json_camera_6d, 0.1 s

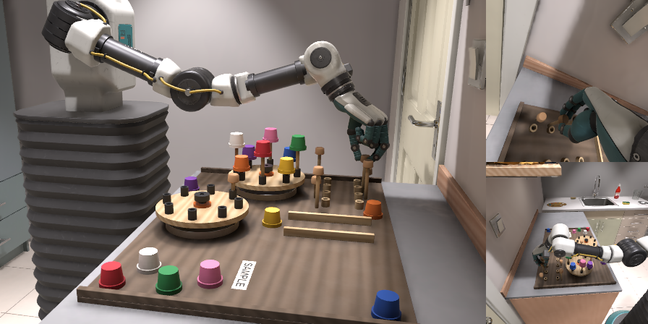R 262 -14 1031, -1 97 26, 85 14 -51, 13, tips 15 31 124, 24 59 126, 6 59 125, -10 40 64, -21 39 58. Base. Camera 350, 0 -96 -26
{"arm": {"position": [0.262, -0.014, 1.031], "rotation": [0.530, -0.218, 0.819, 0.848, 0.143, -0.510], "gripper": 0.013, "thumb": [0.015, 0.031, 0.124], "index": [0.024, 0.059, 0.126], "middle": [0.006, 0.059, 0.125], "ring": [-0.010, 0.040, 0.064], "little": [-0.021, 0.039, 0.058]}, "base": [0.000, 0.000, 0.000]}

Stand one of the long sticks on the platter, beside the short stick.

{"arm": {"position": [0.262, -0.014, 1.031], "rotation": [0.530, -0.218, 0.820, 0.848, 0.143, -0.510], "gripper": 0.000, "thumb": [0.016, 0.041, 0.122], "index": [0.023, 0.053, 0.124], "middle": [0.006, 0.056, 0.124], "ring": [-0.010, 0.040, 0.061], "little": [-0.021, 0.039, 0.056]}, "base": [0.000, 0.000, 0.000]}
